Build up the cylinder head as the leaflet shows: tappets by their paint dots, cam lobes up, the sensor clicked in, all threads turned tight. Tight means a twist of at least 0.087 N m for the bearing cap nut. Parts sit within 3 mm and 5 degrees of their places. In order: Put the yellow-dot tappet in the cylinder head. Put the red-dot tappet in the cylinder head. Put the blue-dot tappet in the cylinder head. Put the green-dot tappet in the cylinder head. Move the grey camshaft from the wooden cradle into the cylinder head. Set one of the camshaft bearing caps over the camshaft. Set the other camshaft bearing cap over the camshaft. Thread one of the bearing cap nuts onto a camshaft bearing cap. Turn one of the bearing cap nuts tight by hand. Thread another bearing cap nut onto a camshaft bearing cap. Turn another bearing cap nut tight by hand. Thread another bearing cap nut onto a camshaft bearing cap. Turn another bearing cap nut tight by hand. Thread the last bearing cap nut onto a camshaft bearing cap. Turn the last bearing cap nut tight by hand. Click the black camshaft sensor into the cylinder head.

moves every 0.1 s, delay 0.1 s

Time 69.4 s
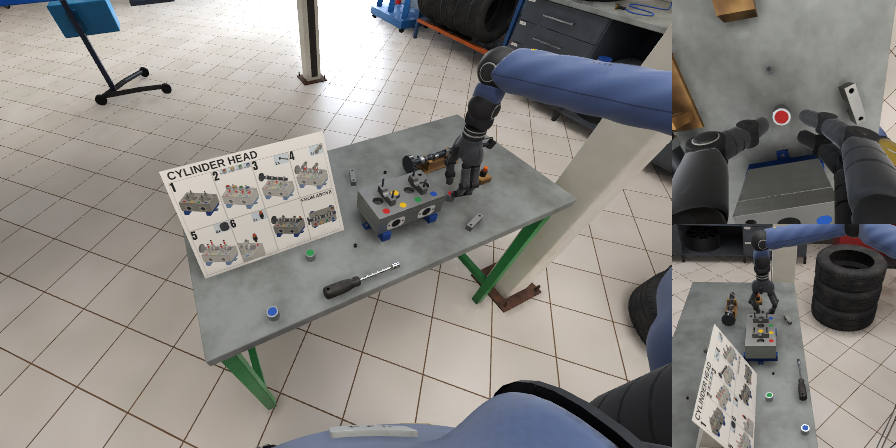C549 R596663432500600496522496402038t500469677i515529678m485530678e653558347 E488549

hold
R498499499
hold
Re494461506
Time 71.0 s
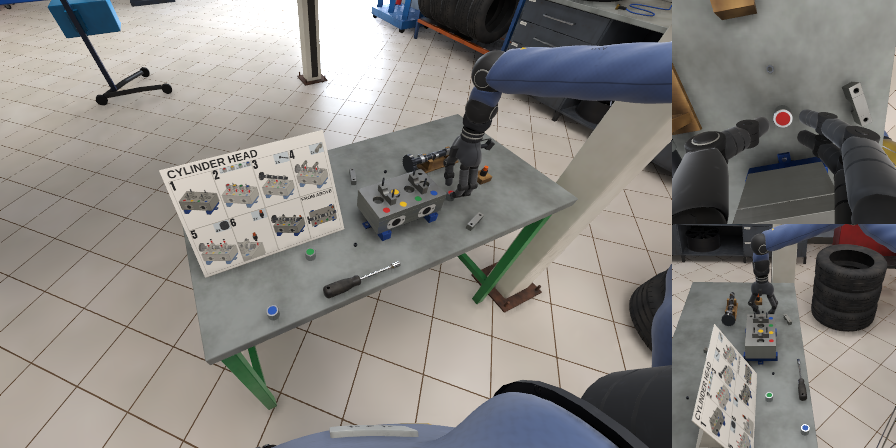C549 R596665433501600496521496402038t500469677i515529678m485530678e650542350 E488549

R500511499t500505500i500495500m500496500
R499509498t500505500i500495500m500496500
R499505498t500501500i500495500m500496500
R499501499t500499500i500495500m500496500
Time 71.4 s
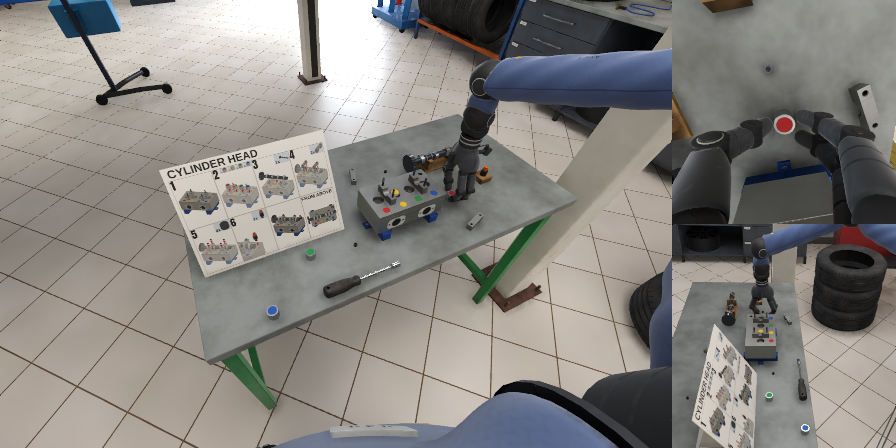C549 R596670433501600496521496402027t500475677i515524678m485526678e649544351 E488549

Ri500499500m500496500
Ri500501500m500496500
Rm500496500
Rm500496500
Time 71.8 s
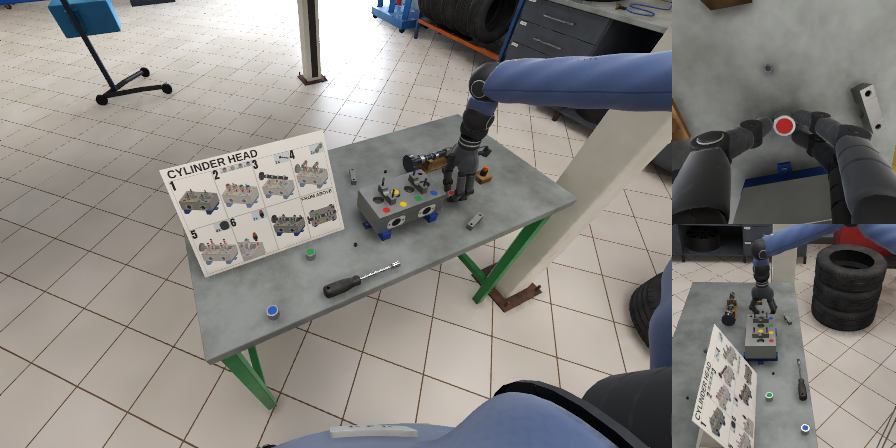C549 R596670433501600496521496402025t500474677i515521678m485521678e649545351 E488549

Rm500496500
Rm500496500
Rt500501500i500499500m500501500
Rt500504499i500496499m500498499
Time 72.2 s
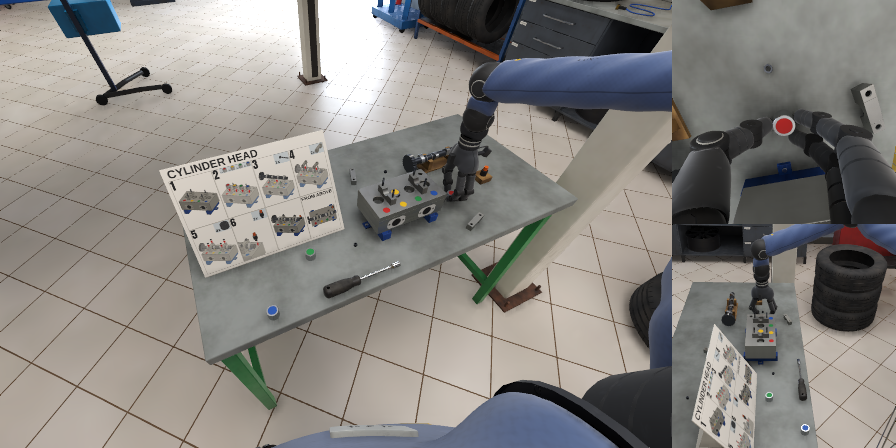C549 R596671433501600496521496402024t500474677i515522678m485517678e649545351 E488549

Rt500506498i500495498m500497498
hold
Rt500506498i500495499m500495499
Rt500507498i500495499m500495499
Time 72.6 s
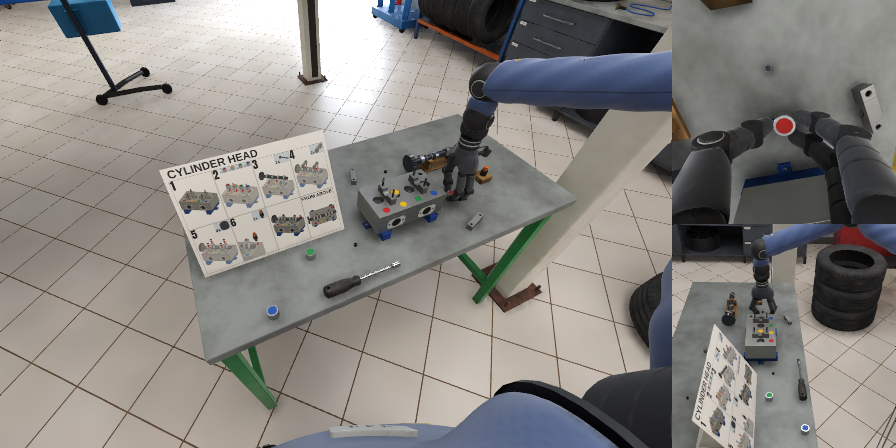C549 R596671433501600496521496402021t500476676i515520678m485517677e649545351 E488549

R499495498t500508498i500494499
R499489498i500494498m500495498
R496478498t500508498i500493498m500494498
R490464496
